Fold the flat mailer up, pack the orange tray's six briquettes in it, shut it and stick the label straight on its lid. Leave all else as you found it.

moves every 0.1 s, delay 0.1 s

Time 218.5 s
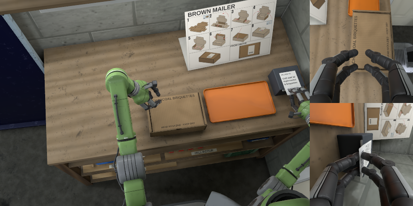C569 R653826392483537591493407536000t519494646i518506647m482506646r482494647e610811281 L496807375552585508515500401014t519515647i518485647m482485647r482515646e477775297

Ri500474485r500525485
Rm500476486
R499499498t500515492
R499491497499500500500
R500483495498500499500
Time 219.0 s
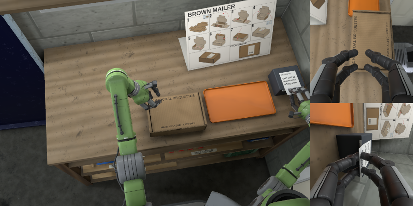C569 R653826393483537591493407536000t519494646i518505647m482505646r482494646e610811281 L496807375552585508515500401014t519515647i518485647m482485647r482515646e477776297

R500474491497500499500
R501470487496500499500
R502466480496500499500
R504465473496500499500
R506470465497500500500
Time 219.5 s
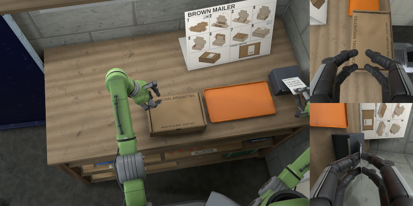C569 R655810384484543589492410542000t519494645i518505647m482505646r482495646e611808279 L496807375552585508515500401014t519515647i518485647m482485647r482515646e477775297

R505478463498499500500
R497488473
R486493489
R471497510500500500500
R458499527
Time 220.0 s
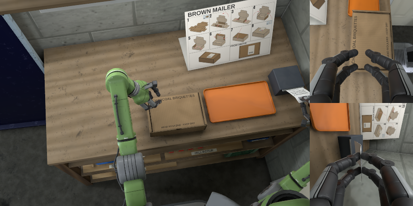C569 R652804374484545588491411544000t519494645i518505647m482505646r482495646e609807275 L496807375552585508515500401014t519515647i518485647m482485647r482515646e477775297

R448500538
R443500542500500500500
R441499544
R441499543
R441499543
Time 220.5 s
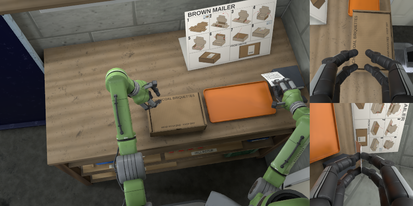C569 R625805395484545588491411545000t519494645i518505647m482505646r482495646e600809279 L496807375552585508515500401014t519515647i518485647m482485647r482515646e477775297

R440500541501501500500
R437499536
R433500529
R429500520
R427500511m500475485r500524486
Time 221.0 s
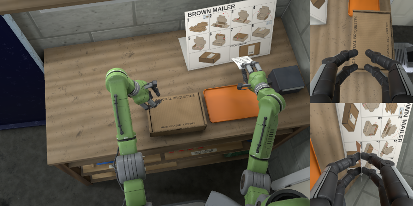C569 R593805414485545588492411544000t519494645i518505647m482505646r482495646e592807288 L496807375552585508515500401014t519515647i518485647m482485647r482515646e477776297

R427499502500501500500
R428499494
R434500478
R442500461
R451500447
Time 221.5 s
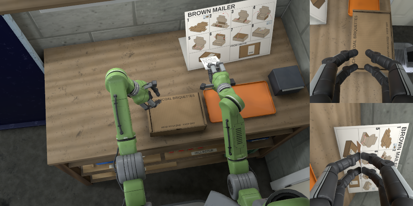C569 R557805410486545588492411545000t519494645i518505647m482505646r482495646e580807287 L496807375552585508515500401014t519515647i518485647m482485647r482515646e477776297

R457500440
R461501438
R462501439500500500500
R462501440
R463501443
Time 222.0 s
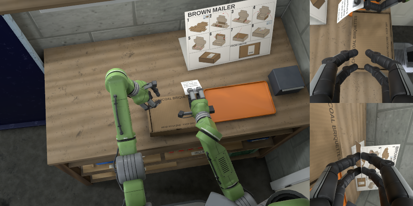C569 R535805379486545588492411544000t519494645i518505647m482505646r482495646e579812266 L496807375552585508515500401014t519515647i518485647m482485647r482515646e477775297

R471501454
R480501467
R490501483
R497501493
R500500499500501500500
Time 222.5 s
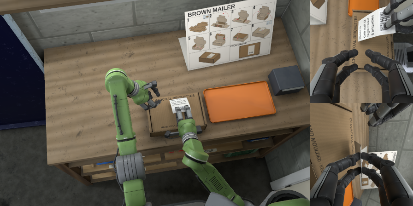C569 R524806362486545588492411544000t519494645i518505647m482505646r482495646e582812258 L496807375553585508515500401014t519515647i518485647m482485647r482515646e477775297

hold
hold
hold
hold
R501500499
R502500499
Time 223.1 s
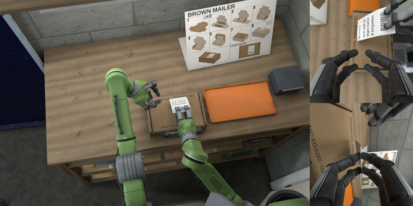C569 R524806362487545588493411544000t519494645i518505647m482505646r482495646e582812258 L496807375552585508515500401014t519515647i518485647m482485647r482515646e477775297

hold
Rt500514493
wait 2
R500509499499500501500 L514498502
R500517499498501502500 L529497505
R501522496496501501500 L544496508
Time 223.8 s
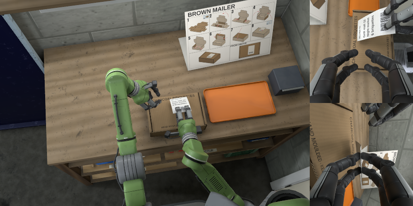C569 R524807362487545588493411545000t519494646i518505647m482505646r482495646e583812258 L498807375553585508516500401014t519515647i518485647m482485647r482515646e478775297

R502520493495500500500 L552496509
R502520491494500499500 L552498508
R502518491495500500500 L544502506
R500511494497500500500 L528515501
R500504497 L514526496501500499500
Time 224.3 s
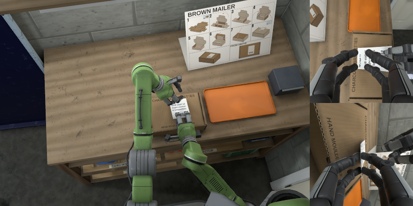C569 R525818359487552584494415552000t519494646i518505647m482505646r482495646e585813256 L521806380552585507515499401014t519515647i518485647m482485647r482515646e488775301

L505531493
Ri500475485m500474484 L501527494
L500522495500500500500
L500519496
L500517497
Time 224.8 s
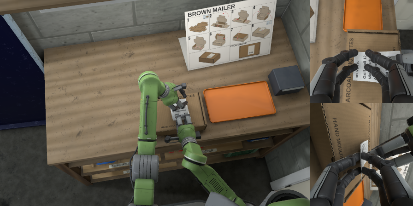C569 R525819359487553584494415553000t519494646i518505647m482505646r482495646e585813256 L525819378553585508515500401014t519515647i518485647m482485647r482515646e489783298

L500514498
L500514498
hold
Lm500498502
hold
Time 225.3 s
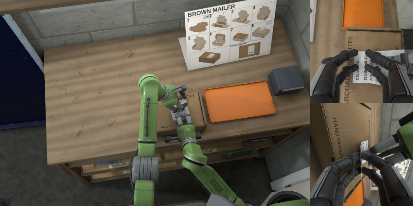C569 R525819359487553584494415553000t519494646i518505647m482505646r482495646e585813256 L525822378553584509515501401014t519515647i518485647m482487645r482516646e489784297

R500498499t500510495i500481489m500480489r500519490 Lm500497503r500499502
R500494499t500504498i500493497m500493497r500507497
R500490499t500499500i500501500m500501500r500499500 Lm500496503
R500488498t500499500m500501500r500499500
R500489496t500499499i500502500m500502500r500499499 Lm500495503r500498501
